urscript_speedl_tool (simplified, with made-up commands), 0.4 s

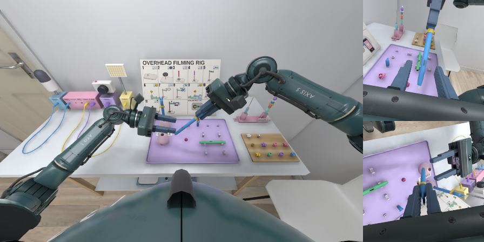R 68 291 315, -65 76 1, -76 -65 4, 11. L -34 348 315, 96 26 1, 1 1 -100, 44. Base. Head 0 46. Camera 493, 0 72 70, 100 0 0

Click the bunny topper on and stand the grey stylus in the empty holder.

right: speedl(in_tool([0.043, 0.114, 0.033, 0.50, -0.47, 0.73]), a=5)
right: rq_move(242)
left: speedl(in_tool([-0.048, -0.010, -0.211, -0.02, -0.70, 0.00]), a=5)
left: rq_move(93)
set_base([0.000, 0.000, 0.000])
set_head([0.00, 0.00])
